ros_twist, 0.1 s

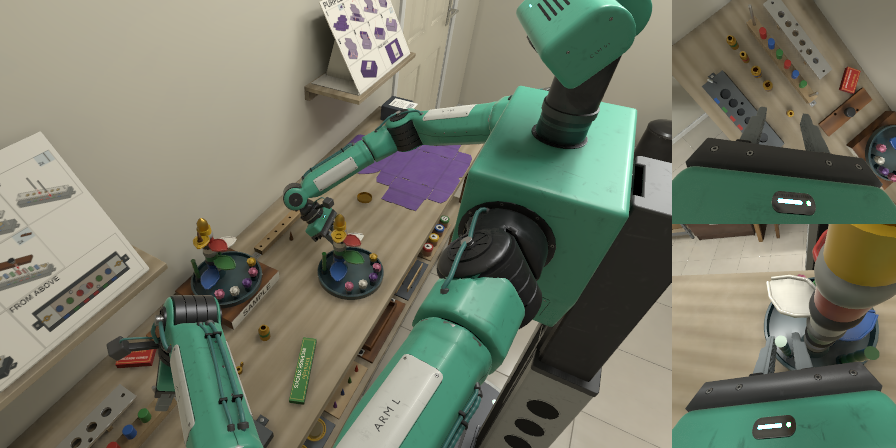R 506 -132 60, -70 -14 -70, -20 98 0, 24. L 514 515 254, 33 28 -90, 65 -76 1, 51. Base. Camera 72 670 975, 37 -64 -67, -87 -49 0

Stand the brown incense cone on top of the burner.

right_twist: {linear: {x: 0.035, y: 0.010, z: 0.039}, angular: {x: 0.00, y: 0.00, z: 0.00}}
right_gripper: {position: 0.024}
left_twist: {linear: {x: 0.000, y: 0.000, z: 0.000}, angular: {x: 0.00, y: 0.00, z: 0.00}}
left_gripper: {position: 0.051}
cmd_vel: {linear: {x: 0.000, y: 0.000}, angular: {z: 0.00}}
